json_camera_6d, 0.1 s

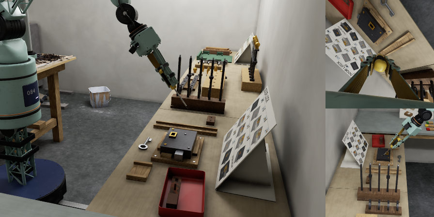R 36 -122 1329, 55 82 14, -34 7 94, 31. Base. Camera 1362, 4 -93 -35
{"arm": {"position": [0.036, -0.122, 1.329], "rotation": [-0.762, 0.566, -0.314, -0.338, 0.066, 0.939], "gripper": 0.031}, "base": [0.000, 0.000, 0.000]}

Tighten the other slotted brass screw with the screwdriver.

{"arm": {"position": [0.033, -0.101, 1.279], "rotation": [-0.810, 0.424, -0.405, -0.422, 0.059, 0.905], "gripper": 0.000}, "base": [0.000, 0.000, 0.000]}
